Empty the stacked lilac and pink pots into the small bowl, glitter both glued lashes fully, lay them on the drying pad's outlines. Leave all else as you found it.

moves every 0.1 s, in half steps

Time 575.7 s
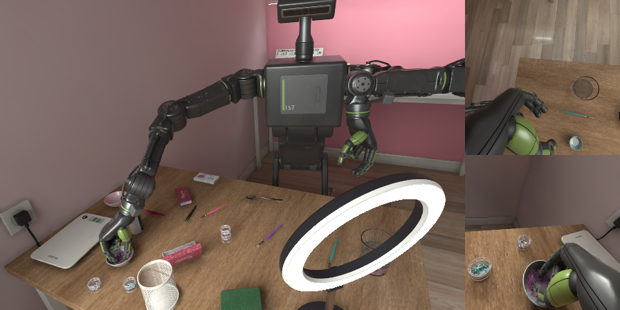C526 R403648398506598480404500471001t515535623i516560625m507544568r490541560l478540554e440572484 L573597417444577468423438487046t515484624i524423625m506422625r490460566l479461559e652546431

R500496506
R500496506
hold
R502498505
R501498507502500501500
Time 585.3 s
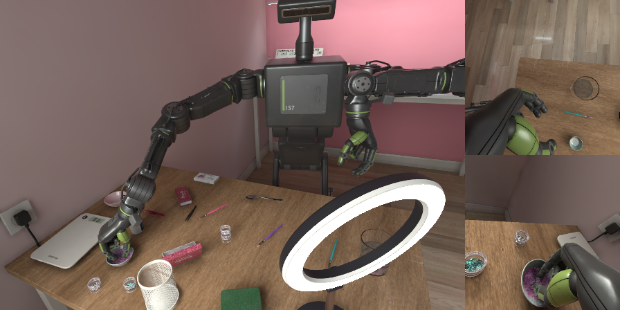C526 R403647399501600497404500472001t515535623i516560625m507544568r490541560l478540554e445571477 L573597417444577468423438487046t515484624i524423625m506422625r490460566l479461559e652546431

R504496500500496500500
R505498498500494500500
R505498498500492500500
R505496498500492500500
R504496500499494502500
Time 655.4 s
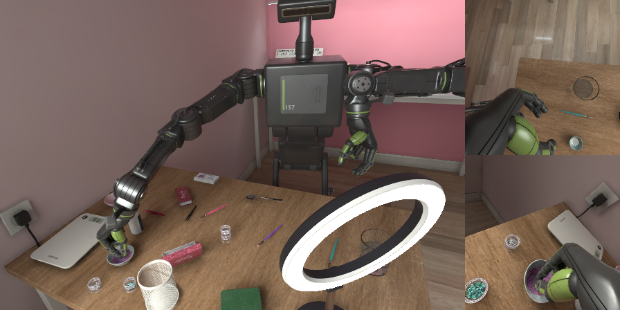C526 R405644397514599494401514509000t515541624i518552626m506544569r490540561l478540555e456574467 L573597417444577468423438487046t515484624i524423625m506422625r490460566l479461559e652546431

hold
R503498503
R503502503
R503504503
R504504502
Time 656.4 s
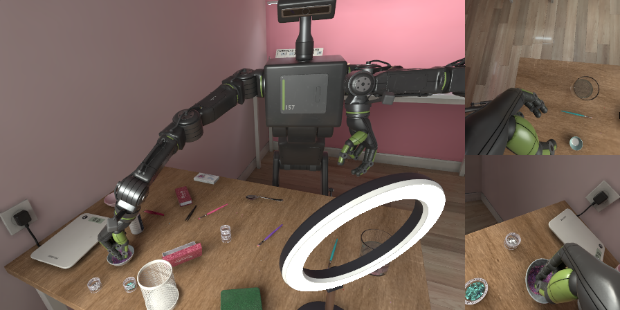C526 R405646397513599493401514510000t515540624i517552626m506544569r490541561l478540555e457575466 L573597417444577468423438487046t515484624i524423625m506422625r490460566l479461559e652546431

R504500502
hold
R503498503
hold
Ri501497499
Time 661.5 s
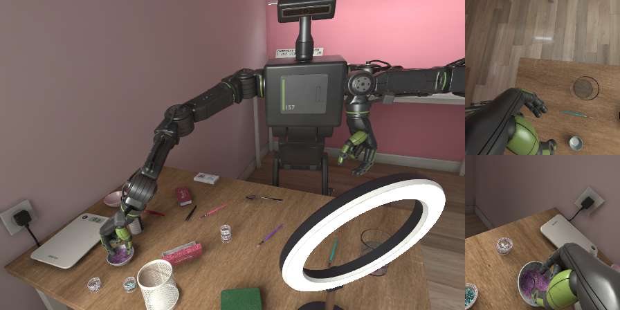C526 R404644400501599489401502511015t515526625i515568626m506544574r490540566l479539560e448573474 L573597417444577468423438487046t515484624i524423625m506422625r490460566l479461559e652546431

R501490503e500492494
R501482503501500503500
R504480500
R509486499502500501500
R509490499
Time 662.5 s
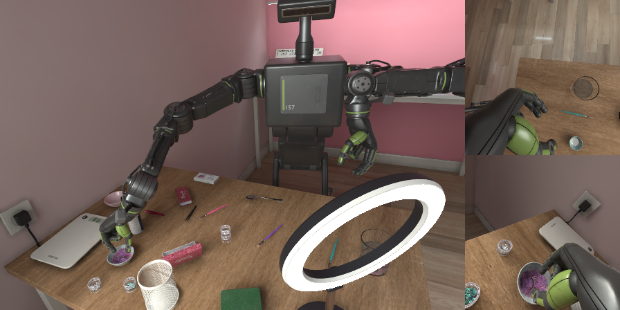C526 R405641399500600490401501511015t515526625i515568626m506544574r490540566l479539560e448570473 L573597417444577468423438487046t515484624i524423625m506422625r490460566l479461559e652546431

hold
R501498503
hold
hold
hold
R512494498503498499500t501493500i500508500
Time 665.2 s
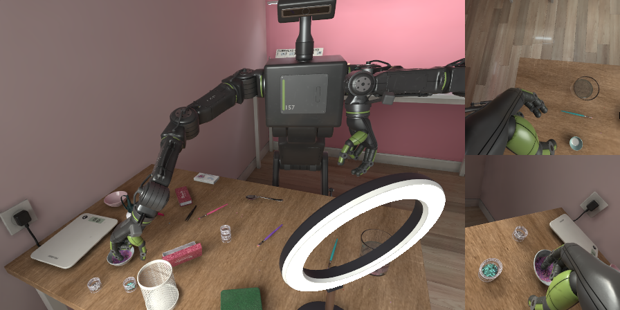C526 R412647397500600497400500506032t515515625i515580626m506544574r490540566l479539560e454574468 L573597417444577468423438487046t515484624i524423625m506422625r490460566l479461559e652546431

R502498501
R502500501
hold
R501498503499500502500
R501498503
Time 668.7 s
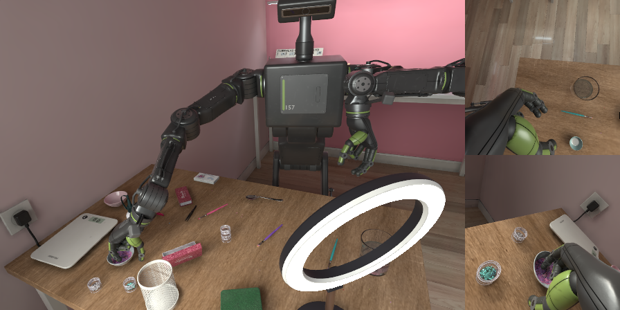C526 R411648397499600497400499506032t515515625i515580626m506544574r490540566l479539560e454575468 L573597417444577468423438487046t515484624i524423625m506422625r490460566l479461559e652546431

hold
hold
hold
hold
hold
R500498504
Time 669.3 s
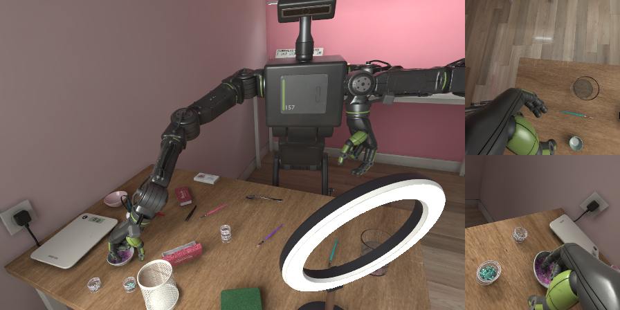C526 R411648397499600497400499506032t515515625i515580626m506544574r490540566l479539560e454575468 L573597417444577468423438487046t515484624i524423625m506422625r490460566l479461559e652546431

R498498504
hold
hold
R504496502
R506494500
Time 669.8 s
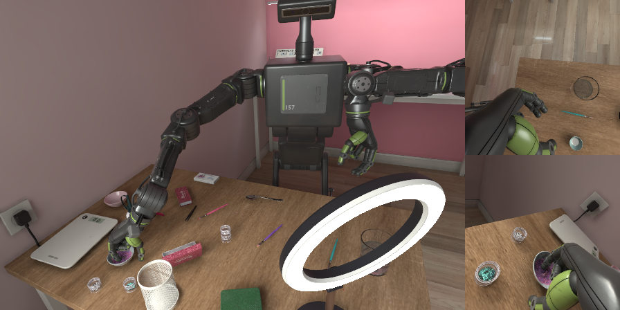C526 R411648397499600497400500506032t515515625i515580626m506544574r490540566l479539560e454575468 L573597417444577468423438487046t515484624i524423625m506422625r490460566l479461559e652546431

R504488500
R504484502
R501480503
R501476503
R501474503
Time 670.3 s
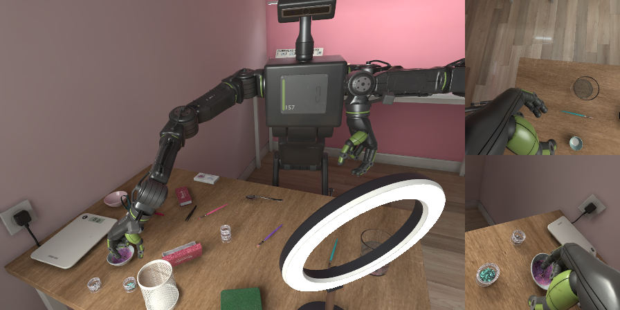C526 R411644396499600497400499506032t515515625i515580626m506544574r490540566l479539560e453573469 L573597417444577468423438487046t515484624i524423625m506422625r490460566l479461559e652546431

R501476503
R502484501
hold
hold
R496496505498504499500t500503500i500497500
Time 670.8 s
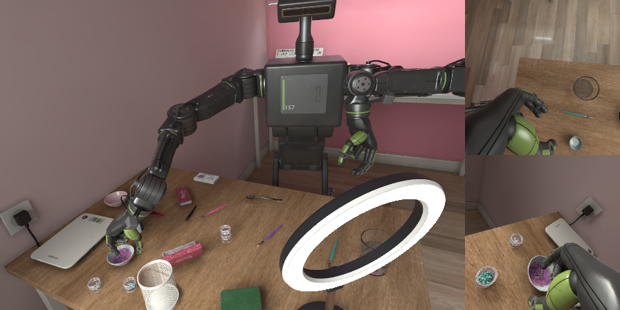C526 R411641396499600497400499506032t515515625i515580626m506544574r490540566l479539560e452571469 L573597417444577468423438487046t515484624i524423625m506422625r490460566l479461559e652546431

R488496508496508498500t500513500i500488500
R485496509496510498500i500488500
R485496509496510498500t500508500
R485496509496510500500t501511497i501487497m500500499r500500499l500500499
R485496509496510500500t500503500i500496500m499500500r500500501l501500500
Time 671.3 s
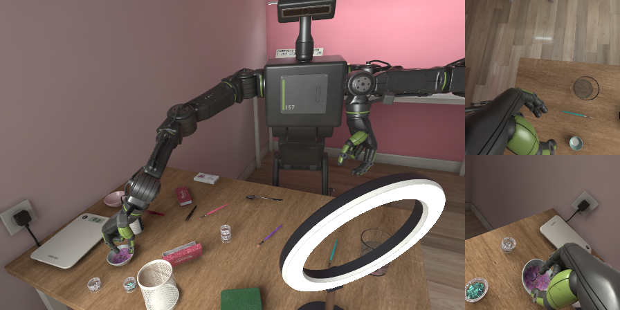C526 R407641398500600493401501514011t515528624i515565625m506544574r490540566l479539559e451572470 L573597417444577468423438487046t515484624i524423625m506422625r490460566l479461559e652546431

R486496507496510498500t501512497i502487497m500500499r500501499l500500499
R486496507496510498500t499498501i499503501m500500501r500500501l500500501
Rt500497501
hold
hold
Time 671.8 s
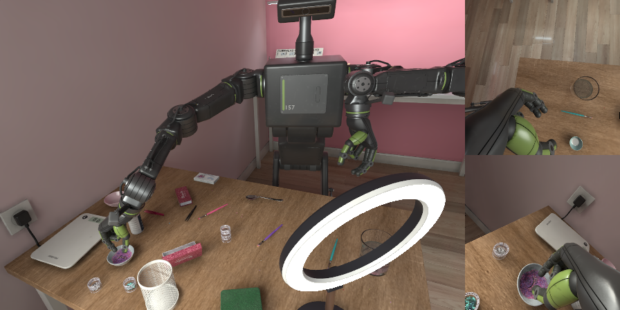C526 R404641399500600491402502521008t515530624i515563625m506544574r490540566l478539560e452572470 L573597417444577468423438487046t515484624i524423625m506422625r490460566l479461559e652546431

R501496503
hold
hold
R502496501
hold
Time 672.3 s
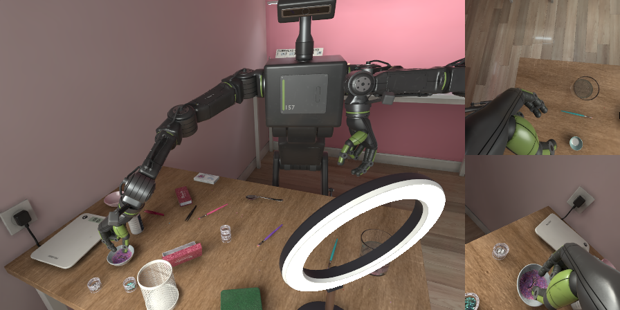C526 R404641399500600491402502520009t515529625i515564625m506544574r490540566l478539560e452572470 L573597417444577468423438487046t515484624i524423625m506422625r490460566l479461559e652546431

hold
R501496503
hold
R501498503t500497500i500503500
R501502503
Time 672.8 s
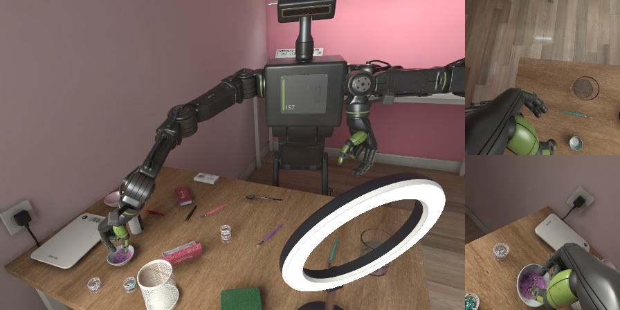C526 R404641399500600491402502520011t515528625i515565625m506544574r490540566l478539560e452572469 L573597417444577468423438487046t515484624i524423625m506422625r490460566l479461559e652546431

R503506503i500503500
R503506503499502502500
R502504501
R501506503
R501506503
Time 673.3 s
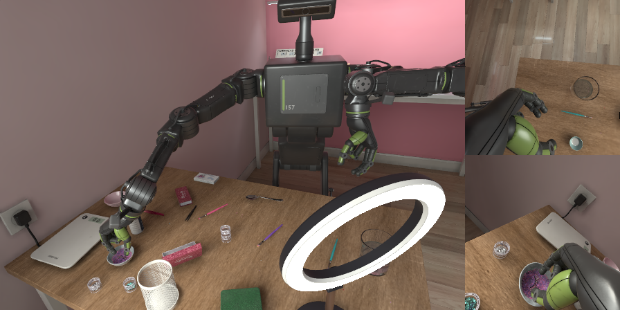C526 R404643399500600491402502521014t515527625i515567625m506544574r490540566l478539560e453574469 L573597417444577468423438487046t515484624i524423625m506422625r490460566l479461559e652546431

R501506503
R503502503
R503500503
hold
hold
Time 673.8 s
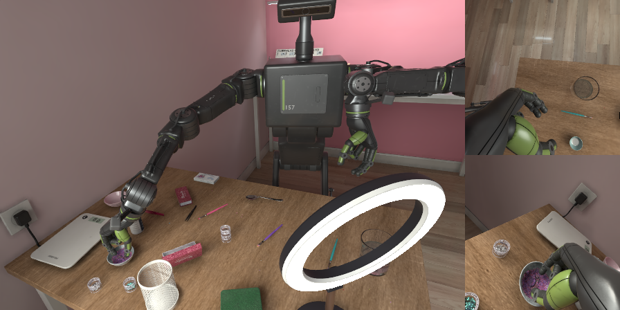C526 R404644399500600491402502521014t515526625i515567625m506544574r490540566l478539560e454574469 L573597417444577468423438487046t515484624i524423625m506422625r490460566l479461559e652546431

hold
hold
hold
hold
hold
hold
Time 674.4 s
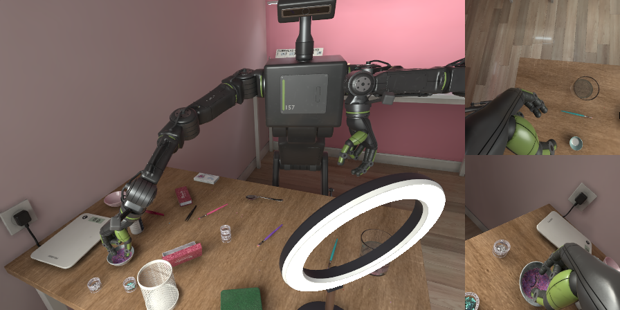C526 R404644399500600491402502521014t515526625i515567625m506544574r490540566l478539560e454574469 L573597417444577468423438487046t515484624i524423625m506422625r490460566l479461559e652546431

hold
hold
hold
hold
hold
hold
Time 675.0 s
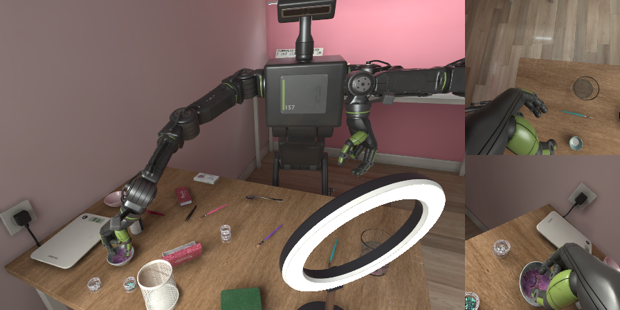C526 R404644399500600491402502521014t515526625i515567625m506544574r490540566l478539560e454574469 L573597417444577468423438487046t515484624i524423625m506422625r490460566l479461559e652546431

hold
hold
hold
hold
hold
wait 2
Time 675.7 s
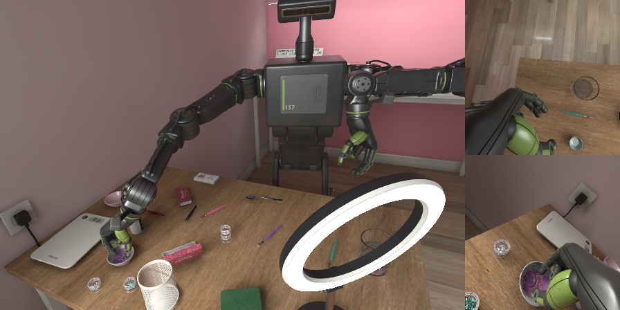C526 R404644399500600491402502521014t515526625i515567625m506544574r490540566l478539560e454574469 L573597417444577468423438487046t515484624i524423625m506422625r490460566l479461559e652546431

hold
hold
hold
hold
hold
hold
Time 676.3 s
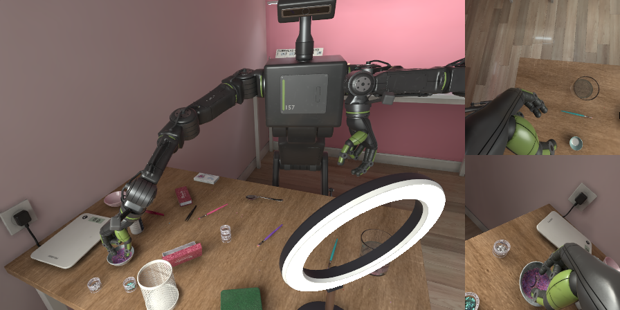C526 R404644399500600491402502521014t515526625i515567625m506544574r490540566l478539560e454574469 L573597417444577468423438487046t515484624i524423625m506422625r490460566l479461559e652546431

hold
hold
hold
hold
hold
hold
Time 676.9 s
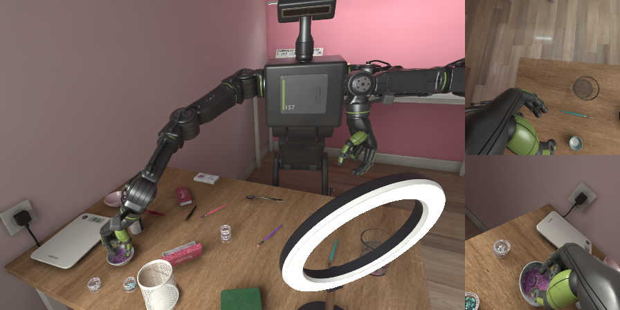C526 R404644399500600491402502521014t515526625i515567625m506544574r490540566l478539560e454574469 L573597417444577468423438487046t515484624i524423625m506422625r490460566l479461559e652546431

R502498501500504500500
R503498499502510501500
R503498499502512501500
R503498499499510502500
R503500499499510502500
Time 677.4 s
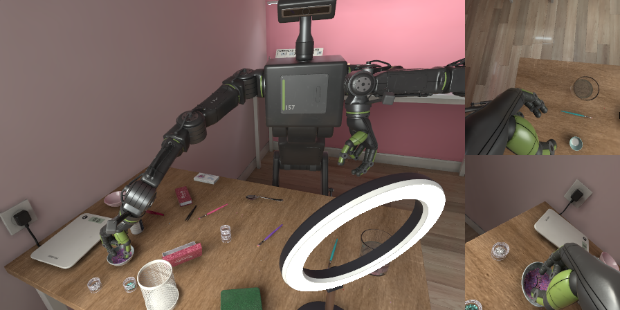C526 R404645398499600491404501529014t515526625i515567625m506544574r490540566l478539560e460576464 L573597417444577468423438487046t515484624i524423625m506422625r490460566l479461559e652546431

R503500503499510502500e578522452
R507498505e560514464
R505492504499502502500e521506487
Re502504496
hold
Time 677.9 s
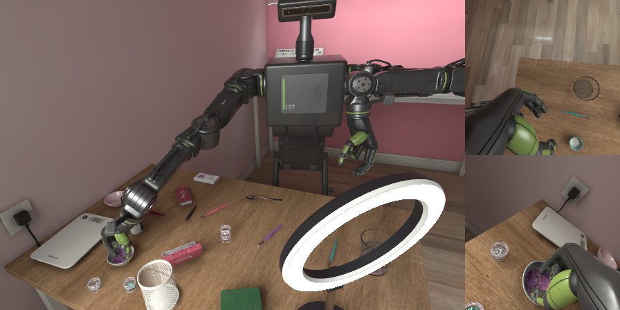C526 R404645398498600492406500533014t515526625i515567625m506544574r490540566l478539560e471579457 L573597417444577469423438487046t515484624i524423625m506422625r490460566l479461559e652546431

hold
hold
hold
hold
hold
R499496502497500501500e454488522
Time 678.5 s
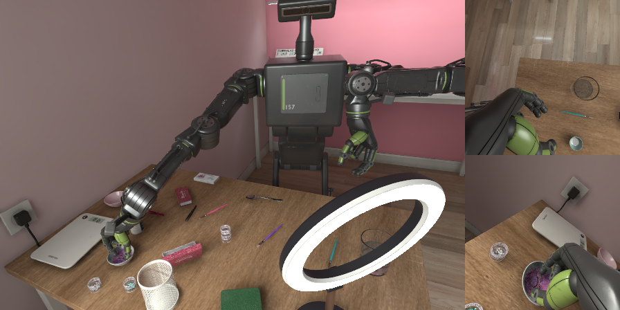C526 R404645398498600492406500533014t515526625i515567625m506544574r490540566l478539560e471579457 L573597417444577468423438487046t515484624i524423625m506422625r490460566l479461559e652546431

R500498504495500502500
R501496509492500503500
R503498510492500503500
R505498504491500501500
R506498502493500501500
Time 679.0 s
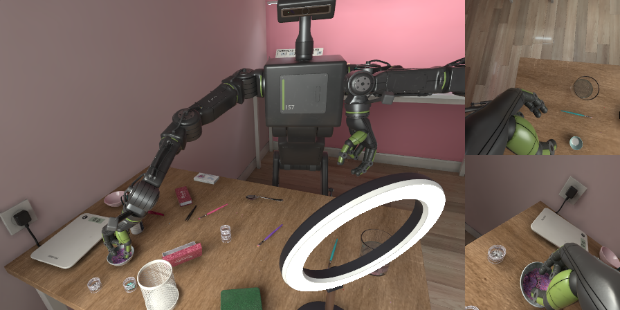C526 R404645399495599485406500534014t515526625i515567625m506544574r490540566l478539560e455575467 L573597417444577468423438487046t515484624i524423625m506422625r490460566l479461559e652546431

hold
hold
R501496503
hold
hold
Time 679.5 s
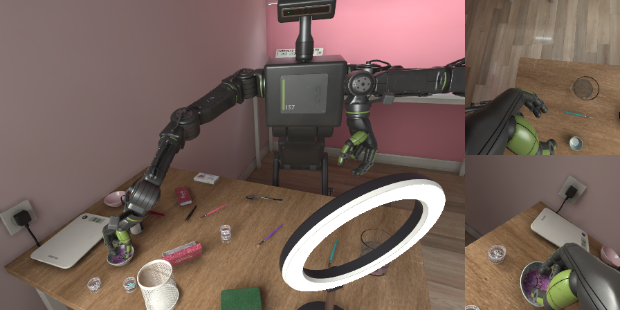C526 R404645399494599484406500534014t515526625i515567625m506544574r490540566l478539560e454574468 L573597417444577468423438487046t515484624i524423625m506422625r490460566l479461559e652546431

hold
hold
hold
hold
hold
hold
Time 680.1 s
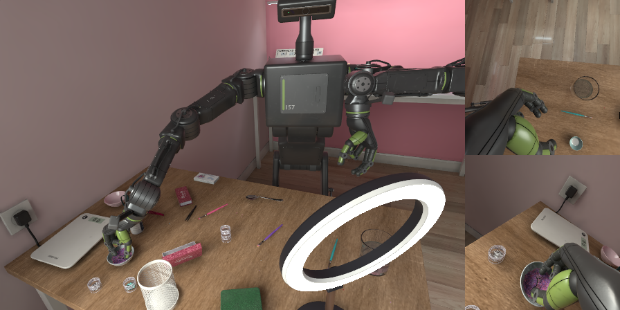C526 R404645399495599484406500534014t515526625i515567625m506544574r490540566l478539560e454574468 L573597417444577468423438487046t515484624i524423625m506422625r490460566l479461559e652546431

R503500503
hold
R502500501
R502500501
hold
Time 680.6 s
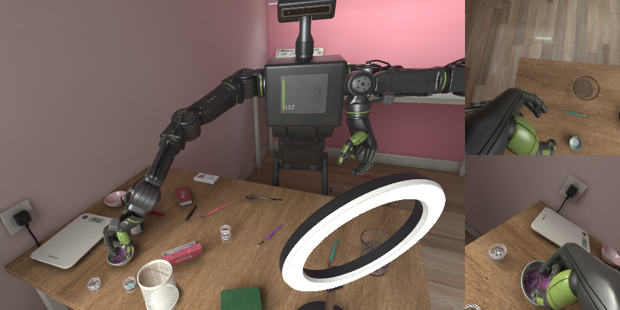C526 R404646399495599484406500534014t515526625i515567625m506544574r490540566l478539560e455575468 L573597417444577468423438487046t515484624i524423625m506422625r490460566l479461559e652546431

R501500503
R501500503
R503500503
R503500503
hold
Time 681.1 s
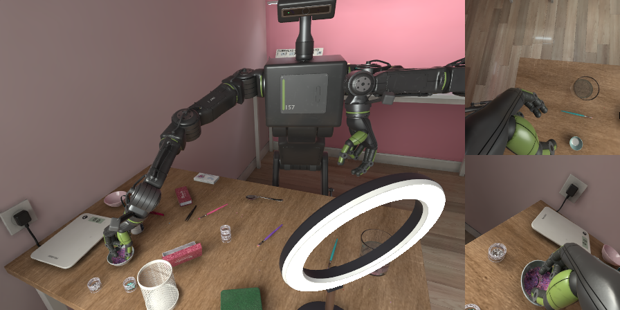C526 R404647399494599484406500534013t515527625i515567625m506544574r490540566l478539560e455575468 L573597417444577468423438487046t515484624i524423625m506422625r490460566l479461559e652546431

hold
R501496503
hold
hold
hold
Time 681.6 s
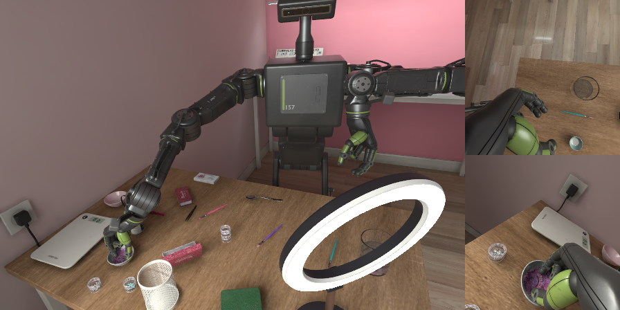C526 R404647399495599484406500534013t515527625i515567625m506544574r490540566l478539560e455575468 L573597417444577468423438487046t515484624i524423625m506422625r490460566l479461559e652546431

hold
hold
hold
hold
hold
